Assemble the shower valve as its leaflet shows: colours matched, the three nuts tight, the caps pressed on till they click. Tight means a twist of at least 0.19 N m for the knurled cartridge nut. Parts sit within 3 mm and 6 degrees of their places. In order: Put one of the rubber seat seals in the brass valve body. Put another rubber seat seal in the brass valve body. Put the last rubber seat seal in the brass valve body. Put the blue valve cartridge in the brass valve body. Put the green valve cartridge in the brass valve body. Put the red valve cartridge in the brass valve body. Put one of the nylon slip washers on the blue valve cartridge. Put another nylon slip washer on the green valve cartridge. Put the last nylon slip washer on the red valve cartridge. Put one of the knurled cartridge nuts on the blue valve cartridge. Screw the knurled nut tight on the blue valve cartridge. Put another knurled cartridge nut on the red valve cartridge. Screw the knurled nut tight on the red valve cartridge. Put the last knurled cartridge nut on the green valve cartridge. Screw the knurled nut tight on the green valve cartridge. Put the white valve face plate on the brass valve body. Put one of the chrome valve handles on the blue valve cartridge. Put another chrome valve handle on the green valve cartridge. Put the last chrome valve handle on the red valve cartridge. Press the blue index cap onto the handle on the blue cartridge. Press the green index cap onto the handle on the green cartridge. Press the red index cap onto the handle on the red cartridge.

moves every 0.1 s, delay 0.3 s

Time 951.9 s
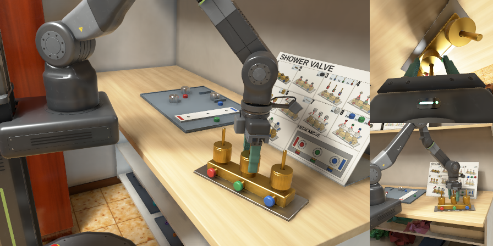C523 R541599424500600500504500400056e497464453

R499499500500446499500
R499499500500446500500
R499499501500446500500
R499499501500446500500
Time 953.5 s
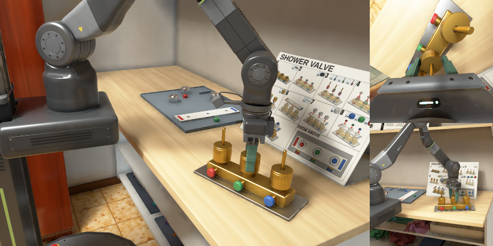C523 R541599424500600500494500600056e497464453

R499499500499445500500
R499500501500445500500
R499499501500446500500
R499499500500446500500
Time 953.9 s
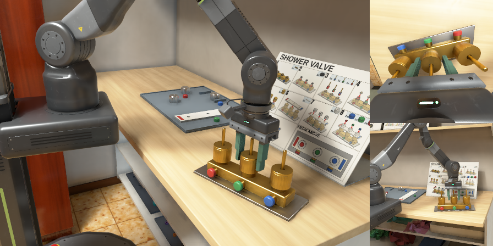C523 R541599424500600500423500564056e497464453

R498499500500446500500
R498499500500446500500
R499499501500445500500
R499499501500445500500
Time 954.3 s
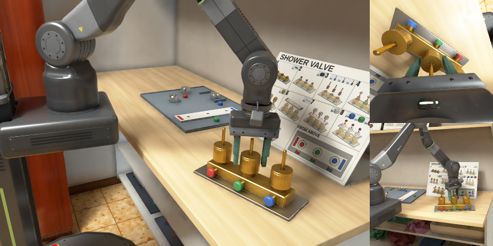C523 R541599424500600500402500479056e497464453

R499499501500449499500
R499499500500468499500
R499499500500489500500
hold
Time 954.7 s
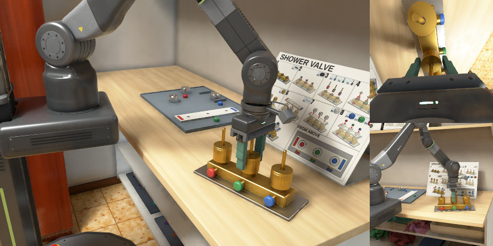C523 R541599425500600500439500421056e497464453

R499499501500500500483
hold
hold
hold
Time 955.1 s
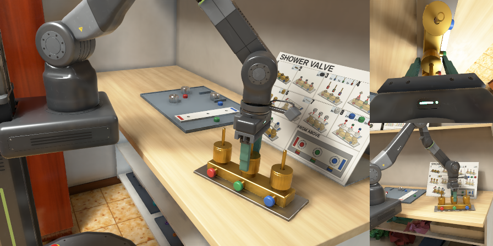C523 R541599424500600500448500415056e497464453

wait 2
R499499500500524500490
R499499500500547500500
R499499500500555500500
R499499500500555500500
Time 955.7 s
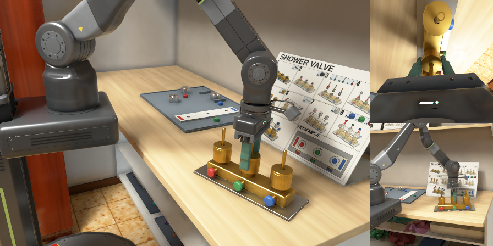C523 R541599424500600500436500423047e497464453

R499499500500556500500
R498499500500556500500
R498499500500556500500
R498499500500556500500
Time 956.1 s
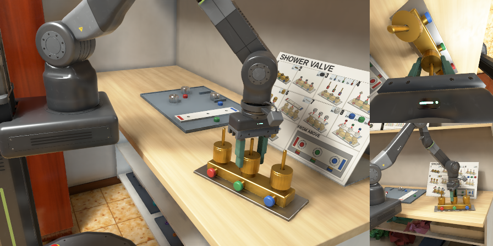C523 R541599425500600500401500484047e497464453

R498499500500556500500
R497499500500556500500
R497499500500556500500
R497499500500556500500
